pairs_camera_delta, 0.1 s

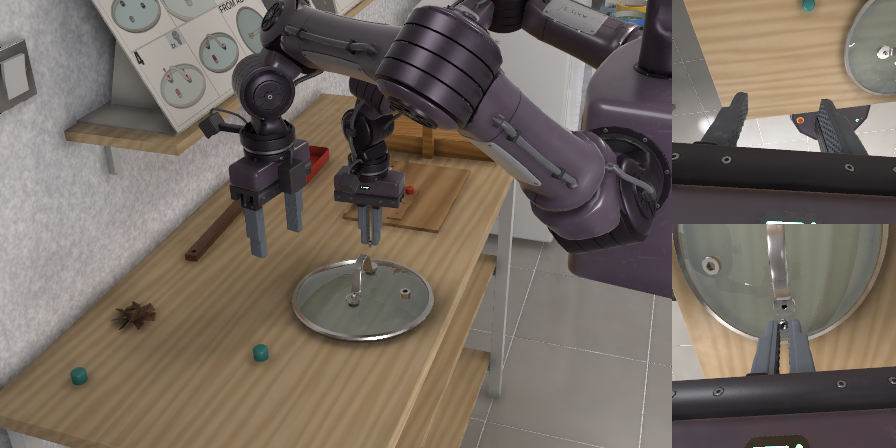R 60 21 1437, 4 87 49, -95 -12 29, 8. L -78 14 1111, 5 87 49, 56 -43 71, 66. Base. Camera 830, -4 -87 -49

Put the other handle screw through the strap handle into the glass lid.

R: position x=+1 y=+8 z=+5 rotation rx=+0.0 ry=+0.0 rz=+0.1 grip=-8 | L: position x=+0 y=+0 z=+0 rotation rx=-0.1 ry=+0.0 rz=+0.0 | base forward=+0 left=+0 turn_left=+0.0
